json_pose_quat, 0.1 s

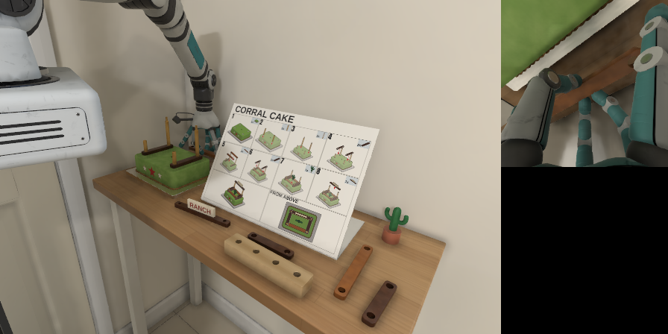R 565 468 881, 0 0 -100, 95 30 0, 21, tips 0 -19 146, 100 -32 140, 10 15 146, -10 15 146, -96 -31 141. Base. Camera 118 -485 1257, 52 76 -39, 83 -55 3
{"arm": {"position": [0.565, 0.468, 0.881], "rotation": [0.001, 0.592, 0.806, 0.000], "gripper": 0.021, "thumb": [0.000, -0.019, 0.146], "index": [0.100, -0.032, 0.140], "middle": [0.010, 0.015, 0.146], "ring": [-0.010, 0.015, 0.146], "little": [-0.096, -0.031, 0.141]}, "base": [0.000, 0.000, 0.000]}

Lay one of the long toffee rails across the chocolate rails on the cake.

{"arm": {"position": [0.545, 0.466, 0.940], "rotation": [0.000, 0.592, 0.806, -0.002], "gripper": 0.007, "thumb": [0.000, -0.007, 0.140], "middle": [0.005, 0.005, 0.141], "ring": [-0.006, 0.006, 0.141], "little": [-0.090, -0.029, 0.144]}}
